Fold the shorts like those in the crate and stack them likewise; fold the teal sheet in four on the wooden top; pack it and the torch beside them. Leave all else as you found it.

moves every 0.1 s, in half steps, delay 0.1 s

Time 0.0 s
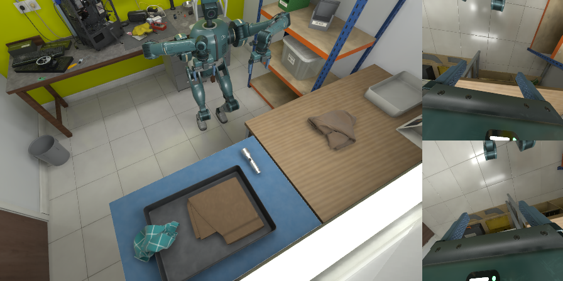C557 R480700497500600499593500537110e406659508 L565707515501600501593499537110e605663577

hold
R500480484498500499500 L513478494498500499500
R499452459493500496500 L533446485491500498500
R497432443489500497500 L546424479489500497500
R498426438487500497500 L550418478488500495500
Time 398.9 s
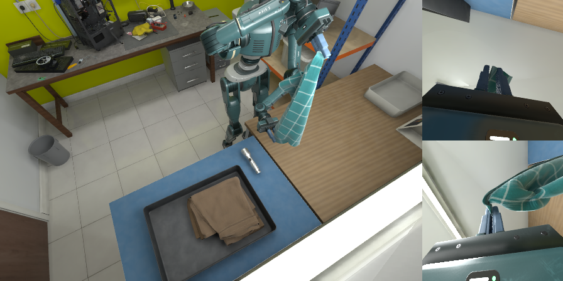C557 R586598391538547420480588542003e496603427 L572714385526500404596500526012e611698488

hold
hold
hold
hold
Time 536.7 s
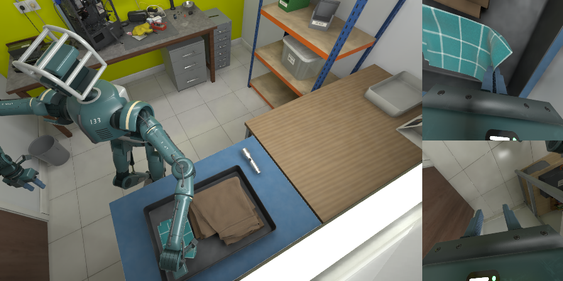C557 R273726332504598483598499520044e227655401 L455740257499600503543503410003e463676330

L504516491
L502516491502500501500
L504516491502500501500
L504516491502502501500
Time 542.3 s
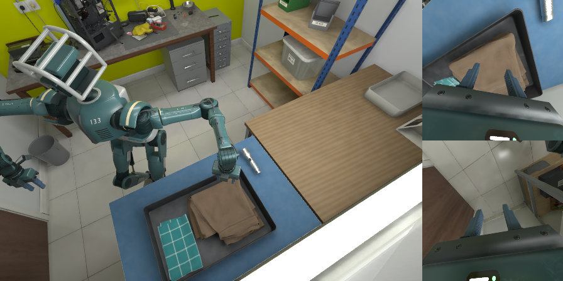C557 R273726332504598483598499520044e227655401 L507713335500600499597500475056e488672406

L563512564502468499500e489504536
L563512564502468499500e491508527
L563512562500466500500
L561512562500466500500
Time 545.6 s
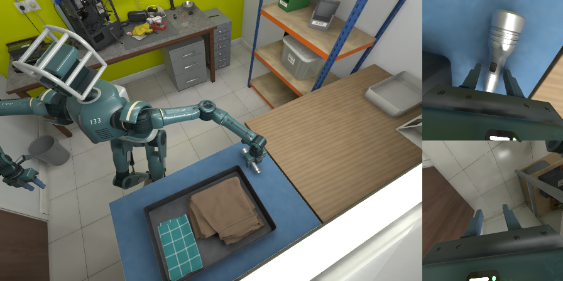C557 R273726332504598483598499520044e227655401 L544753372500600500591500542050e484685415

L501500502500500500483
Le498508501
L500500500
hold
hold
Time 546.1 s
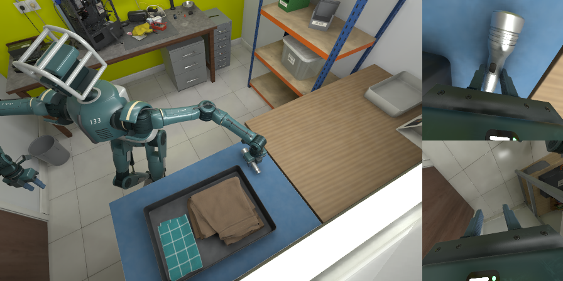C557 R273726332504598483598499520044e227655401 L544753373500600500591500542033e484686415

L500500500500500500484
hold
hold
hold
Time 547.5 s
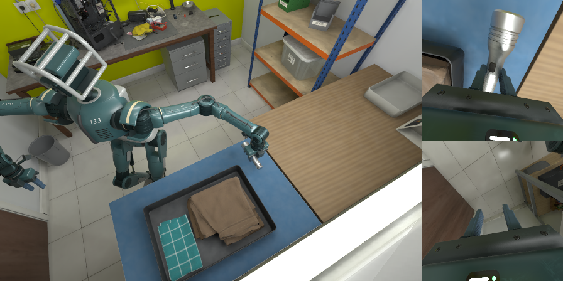C557 R273726332504598483598500520044e227655401 L543733372500600500591500543029e484679418

L464448475500514500500
L442470456500526500500
L430480449500532500500
L428482449500534500500
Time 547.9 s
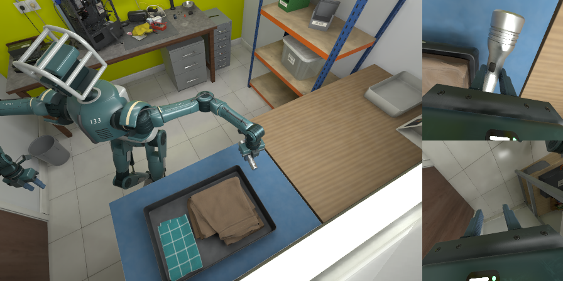C557 R273726332504599483598500520044e227655401 L534724365500600500595500530029e483675420

L430482449500534500500e501504498
L429482447501534502500
L430482449501534502500
L430482451500534500500
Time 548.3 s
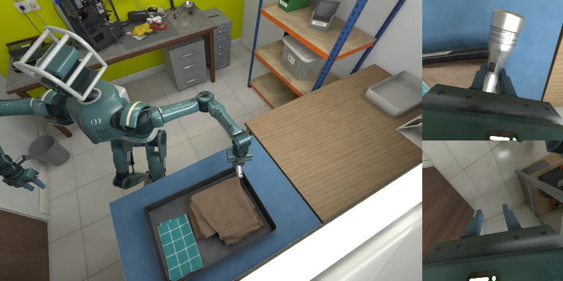C557 R273726332504599483598500520044e227656401 L519720354500600500600500505029e483675420

L432488454500532500500
L431494459500532500500
L431498461500532500500
L432500463500530500500e508508475
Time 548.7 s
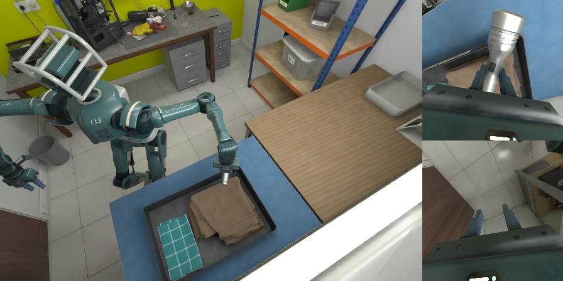C557 R273725332504599483598500520044e227656401 L504718344500600499598500481029e485674417

L432500463500530500500
L433498460500530500500
L433498460502530499500
L433498460500532500500
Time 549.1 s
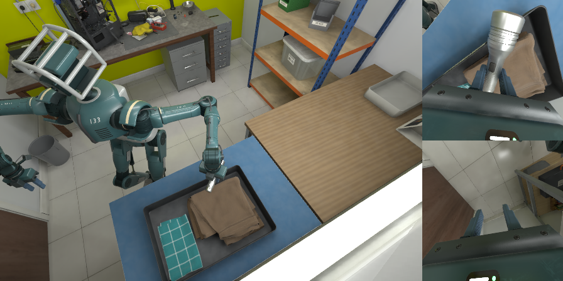C557 R273726332504598483598499520044e227655401 L489718336500600500591500459029e486674412

L432498463500532500500
L432498463500532500500
L433498460500530500500e510502445
L434500462501530502500
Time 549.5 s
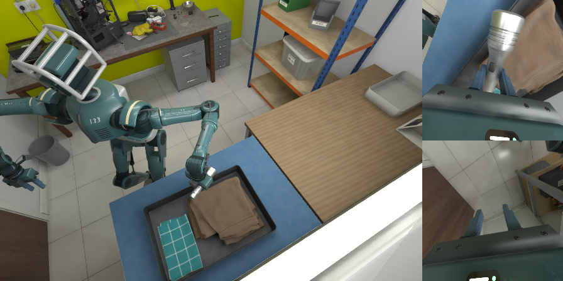C557 R273726332504598483598500520044e227655401 L475718328500600500579500439029e489673403

L433502467501526502500
L434504470501522502500
L434508472502518501500
L437508474502518501500
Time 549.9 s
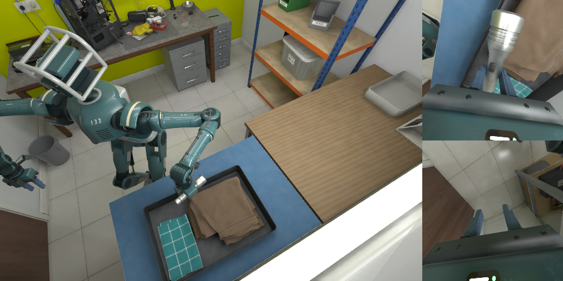C557 R273725332504598483598500520044e227656401 L460719321499600500566501425029e490672391

L435508474502520501500
L435508474502520501500
L434508472502518501500
L434508472502518501500
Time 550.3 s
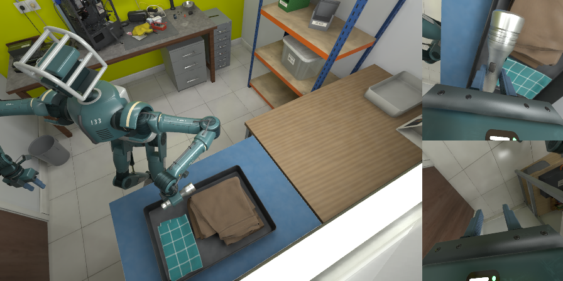C557 R273726332504599483598500520044e227656401 L446721315498600503555503417029e489671378

L434508472502518501500
L439506475502518501500
L462504483501512502500e487492462
L488500495
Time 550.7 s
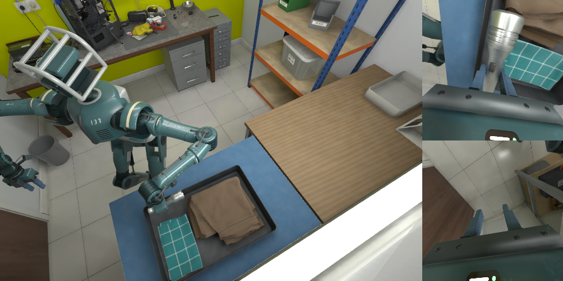C557 R273726332504599483598500520044e227656401 L433723309498600505544505410029e486671363

hold
hold
L495514495
L490532492
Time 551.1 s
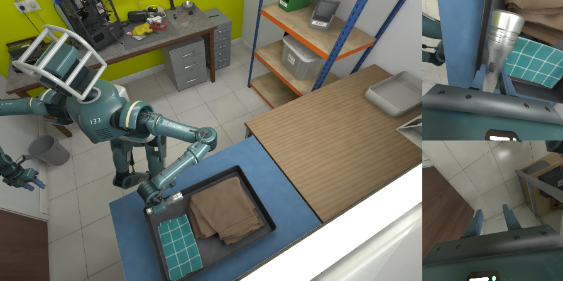C557 R273726332504599483598499520044e227655401 L433723309497600504543505410029e485670362

L488540493
L488538493
L493540496
L498544499
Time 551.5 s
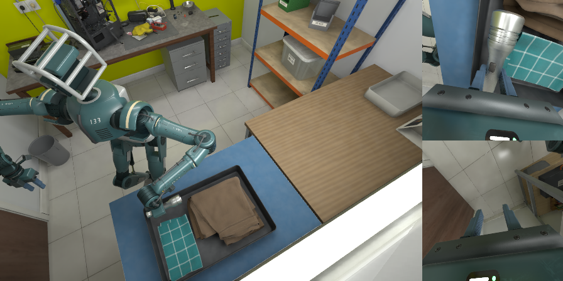C557 R273726332504598483598500520044e227655401 L430732308497600504543505410029e484671359

L500546500
L500544500
L499544498
L500542500
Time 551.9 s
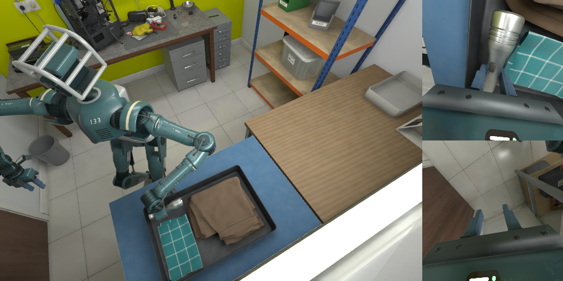C557 R273726332504598483598499520044e227655401 L430742308497600504543505410029e484672358

L500532500
L500518500
L500512500
L500512500
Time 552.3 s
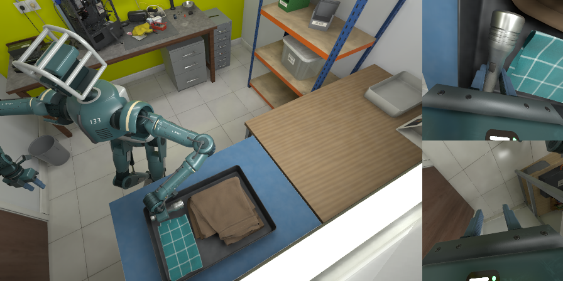C557 R273726332504598483598499520044e227655401 L430748308497600504543505410029e483673356

L500512500
L500510500
L500506500
hold
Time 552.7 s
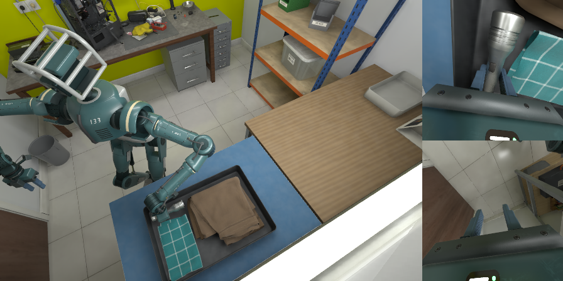C557 R273726332504598483598499520044e227655401 L430751307497600504543505410029e483674356

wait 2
L500500500
L500502500
L500504500
L500504500
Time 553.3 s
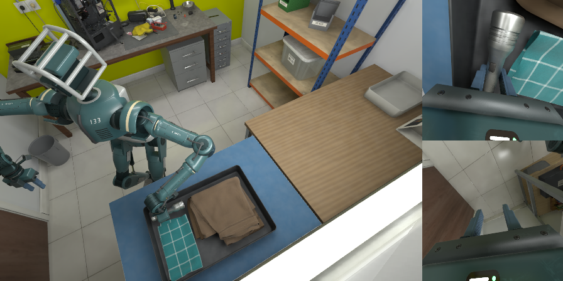C557 R273726332504598483598499520044e227655401 L430752307497600504543505410029e483674356

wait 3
L500500500
L500502500
hold
L500504500
hold
hold
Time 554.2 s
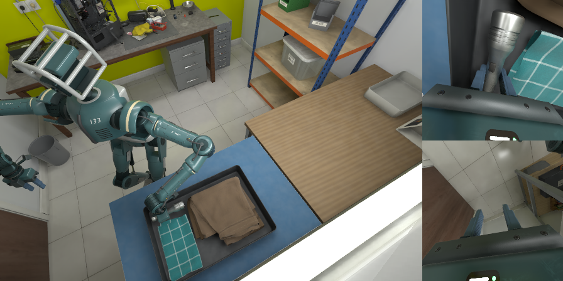C557 R273726332504598483598499520044e227655401 L430752307498600504543505410029e482674355

L500504500500500500510
L500502500500500500512
L500498500
hold
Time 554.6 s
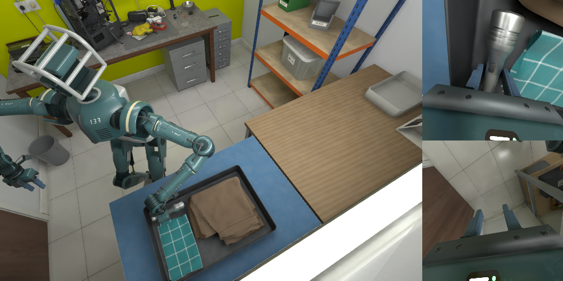C557 R273726332504599483598499520044e227655401 L430753307498600504543505410041e482674355

hold
L500496500
L500482500
L500468500
